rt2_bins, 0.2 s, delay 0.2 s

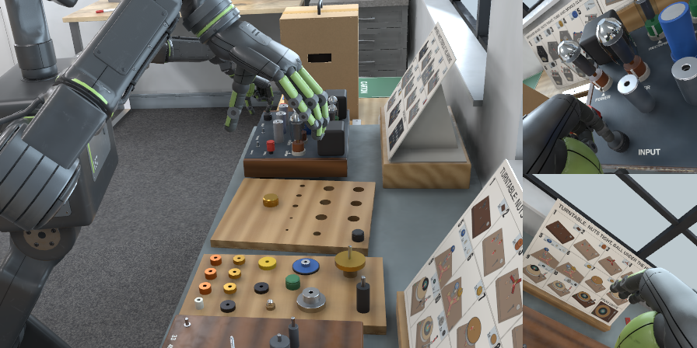R 422 -336 453, 0 0 -100, 97 -26 0, 96, tips 15 -12 123, 21 106 124, 4 106 125, -13 107 122, -28 104 102. L 413 736 102, 1 -1 -100, -95 -30 0, 21, tips 15 -22 124, 15 -72 126, 6 -45 70, -10 -40 62, -21 -39 57. Base. Camera 399 -1087 735, 0 91 -42, 100 -3 -7

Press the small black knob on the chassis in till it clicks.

0 127 127 128 128 128 128 0 128 128 128 128 128 128 128 128 128 128 128 128 128 128 128 128 127 123 128 128 128 200 128 128 128 128 128 128 128 128 128 128 128 129 128 128 128 128 128 128
